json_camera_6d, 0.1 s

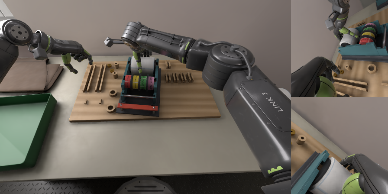R -18 -162 673, 14 63 77, 9 -78 62, 96, tips 15 -11 123, 21 102 125, 4 105 126, -12 103 122, -27 98 105. L -262 -126 578, 7 54 84, -76 58 -31, 35, tips 15 -13 124, 15 -83 125, 6 -43 74, -10 -40 66, -21 -39 60. Base. Head 0 52. Camera 545, 0 -62 -79
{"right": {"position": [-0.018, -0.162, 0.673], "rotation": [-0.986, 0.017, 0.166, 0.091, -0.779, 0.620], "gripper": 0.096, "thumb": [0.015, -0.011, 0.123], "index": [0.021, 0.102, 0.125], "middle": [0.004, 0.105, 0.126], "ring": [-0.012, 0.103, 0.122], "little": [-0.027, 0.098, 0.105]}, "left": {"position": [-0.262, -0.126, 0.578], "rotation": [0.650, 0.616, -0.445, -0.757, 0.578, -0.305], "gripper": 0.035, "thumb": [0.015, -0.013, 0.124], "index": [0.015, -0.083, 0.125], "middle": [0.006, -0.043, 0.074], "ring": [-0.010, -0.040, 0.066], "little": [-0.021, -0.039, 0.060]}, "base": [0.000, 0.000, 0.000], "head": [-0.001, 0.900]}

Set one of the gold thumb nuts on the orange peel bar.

{"right": {"position": [-0.013, -0.182, 0.646], "rotation": [-0.988, 0.025, 0.149, 0.073, -0.785, 0.615], "gripper": 0.096, "thumb": [0.015, -0.013, 0.123], "index": [0.021, 0.106, 0.124], "middle": [0.004, 0.107, 0.125], "ring": [-0.012, 0.106, 0.121], "little": [-0.027, 0.103, 0.103]}, "left": {"position": [-0.240, -0.141, 0.627], "rotation": [0.618, 0.680, -0.394, -0.786, 0.536, -0.309], "gripper": 0.024, "thumb": [0.015, -0.019, 0.124], "index": [0.015, -0.075, 0.125], "middle": [0.006, -0.043, 0.074], "ring": [-0.010, -0.040, 0.067], "little": [-0.021, -0.039, 0.060]}, "base": [0.000, 0.000, 0.000], "head": [-0.001, 0.900]}
